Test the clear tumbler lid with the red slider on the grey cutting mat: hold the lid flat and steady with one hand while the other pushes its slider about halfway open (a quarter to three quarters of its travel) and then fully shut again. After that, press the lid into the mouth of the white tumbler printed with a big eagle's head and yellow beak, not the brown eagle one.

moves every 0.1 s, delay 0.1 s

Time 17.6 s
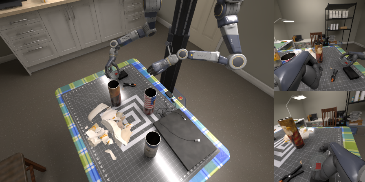C550 R464710466544570443421500438068t515506624i524588626m506589625r490541562l478539557e530654537 L522679444448580530573523564000t521456580i517453624m506456574r490460566l478461559e644644424

R552499504499488500500e522488514 L501528526494513496500
R552500500500489500500e520487513 L500530526494512497500
R551501497500489499500e518487512 L498532525494512497500
R551503496500488499500e514488510 L495534524495511497500
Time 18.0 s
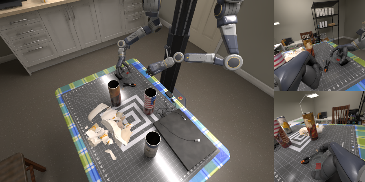C550 R487711467553569451433500426068t515506624i524588626m506589625r490541562l478539557e540648543 L522693455458585532585524547000t521456580i517453624m506456574r490460566l478461559e639645424

R549506496500487500500e510489508 L494535521496509497500
R542510497500488500500e505493505 L493532516497506498500
R534513497499489500500e500499502 L493527512498504499500
R523516498499490500500 L495522509
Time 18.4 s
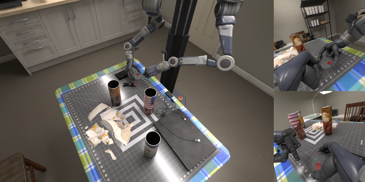C550 R504714465560570461445500416068t515506624i524588626m506589625r490541562l478539557e543645545 L519706462464588532590523537000t521456580i517453624m506456574r490460566l478461559e633648426

R514516499500492500500 L496516506499501500500
R507512500500495500500 L497511504499501500500
R503508500500497500500 L498507502
R501504500
